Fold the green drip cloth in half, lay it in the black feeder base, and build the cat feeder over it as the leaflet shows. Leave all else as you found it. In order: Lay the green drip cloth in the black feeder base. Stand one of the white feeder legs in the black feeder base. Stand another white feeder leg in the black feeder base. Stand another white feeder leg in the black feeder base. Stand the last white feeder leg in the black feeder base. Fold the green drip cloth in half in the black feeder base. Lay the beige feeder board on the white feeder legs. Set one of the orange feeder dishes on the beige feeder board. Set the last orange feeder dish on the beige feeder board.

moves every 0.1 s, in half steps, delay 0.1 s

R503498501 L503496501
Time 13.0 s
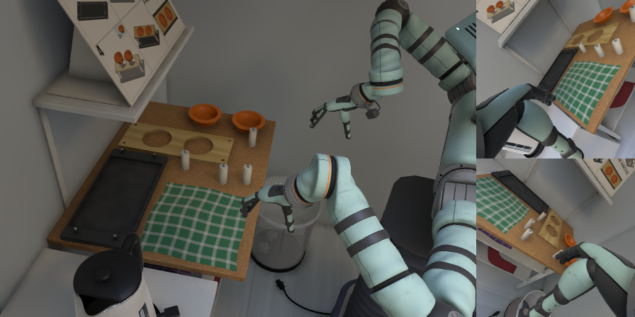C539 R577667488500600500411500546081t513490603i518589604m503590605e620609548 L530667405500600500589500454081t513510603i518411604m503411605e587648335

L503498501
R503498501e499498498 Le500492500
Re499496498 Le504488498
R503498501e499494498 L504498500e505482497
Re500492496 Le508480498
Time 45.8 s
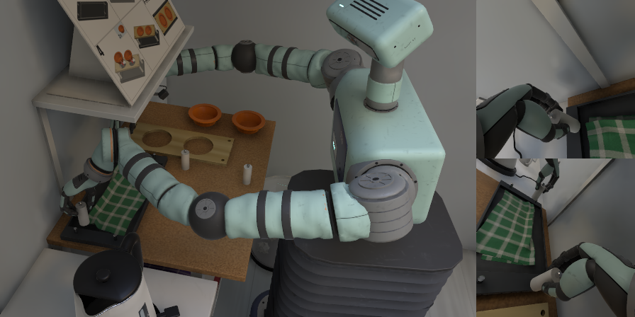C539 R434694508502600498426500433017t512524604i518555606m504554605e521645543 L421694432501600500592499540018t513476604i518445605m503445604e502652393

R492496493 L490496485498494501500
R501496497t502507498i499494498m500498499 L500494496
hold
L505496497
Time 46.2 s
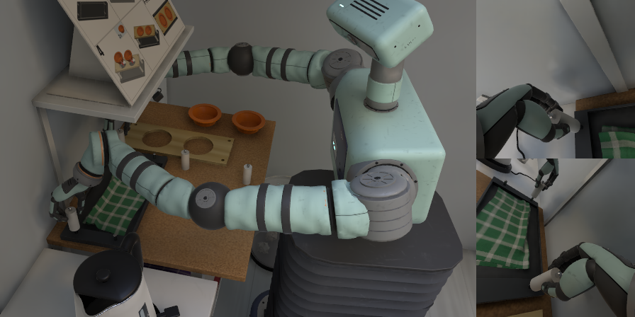C539 R431694507501600499425500434018t513524604i518555606m504554605e518645539 L418694429501600500590500544018t513476604i518445605m503445604e501648396

Rt501508498 L505498497501500502500
hold
hold
hold
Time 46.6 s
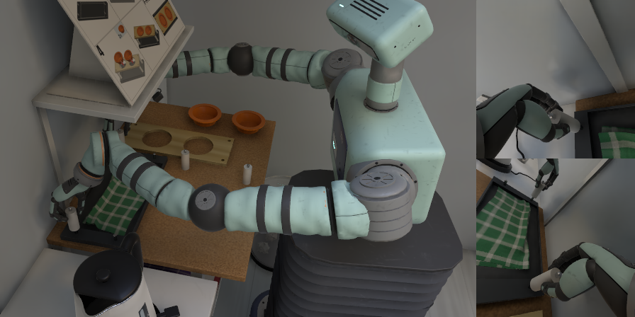C539 R431694507500600499425500434018t514524604i518555605m504554605e518645539 L418694429500600500590500544018t513476604i518445605m503445604e501649395

hold
L507496496
R505494497
hold
R504496498
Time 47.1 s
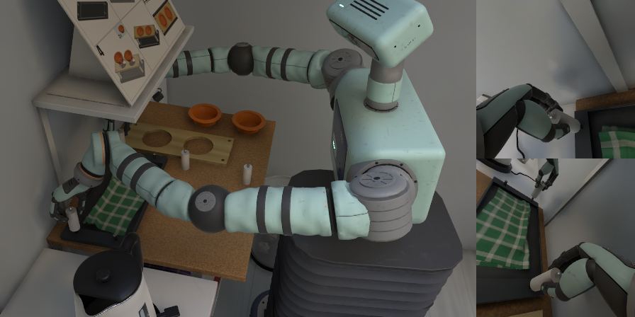C539 R431694507500600499425500434018t514524604i518555605m504554605e518645539 L418694428500600500590500544018t513476604i518445605m503445604e501649395

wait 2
R504498498502500499500 L504496500502500499500
R502500499 L503500501504500500500
R502506499503500501500 L502506499
R504510498 L504510498502500499500
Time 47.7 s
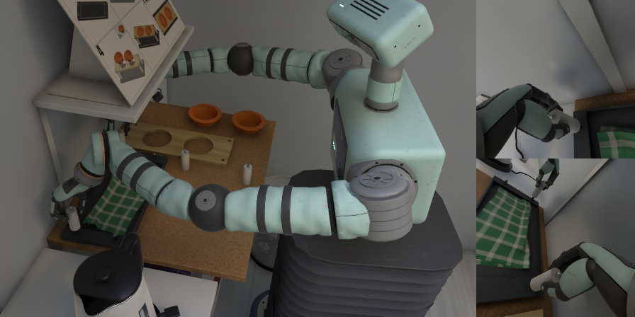C539 R431695507501600500425501434018t514524604i518555605m504554605e518645539 L418695429500600502590499544018t513476604i518445605m503445604e501649395

R504514498 L505514497
R503518501 L505516497
R503514501 L505514497
R504508498 L505508497
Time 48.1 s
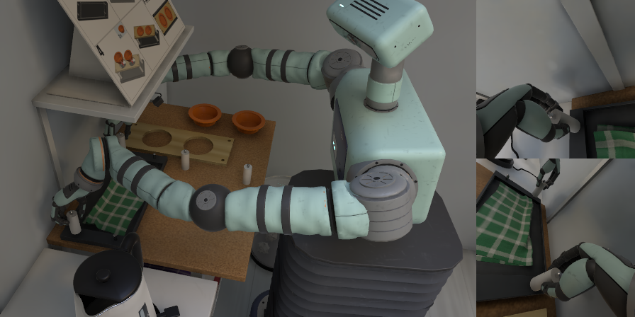C539 R431699507501600501425501434018t514524604i518555605m504554605e518647538 L418698429501600502590499544018t513476604i518445605m504445604e502650396

L505502497
hold
Rt500508498
L504498498
